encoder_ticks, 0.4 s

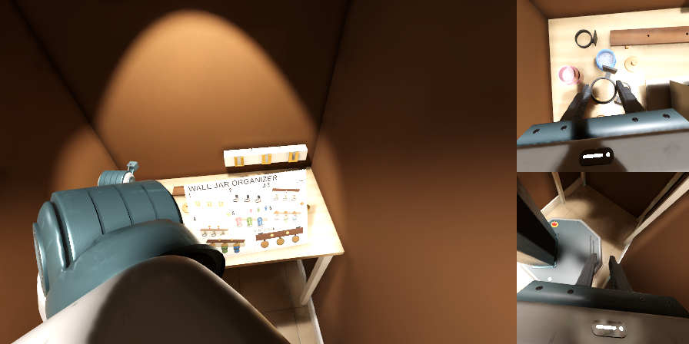R joints -25 41 -39 101 -132 28 -63, 187 -175 702, 18 56 -81, 98 -17 10, 30. L joints -28 13 68 120 30 -96 11, 128 691 948, 17 30 -94, 87 -49 0, 63. Torso joints 924. Base. Head 48 46. Camera 103 61 1650, 46 52 -72, 75 -66 0
1766,2513,1604,3202,552,2365,1327,30,1735,2195,2820,3409,2385,955,2172,63,924,0,0,2048,2598,2571

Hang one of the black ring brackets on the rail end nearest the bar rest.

1766,2513,1603,3201,553,2365,1326,30,1883,2288,2703,3451,2261,778,2365,53,924,0,0,2048,2598,2571
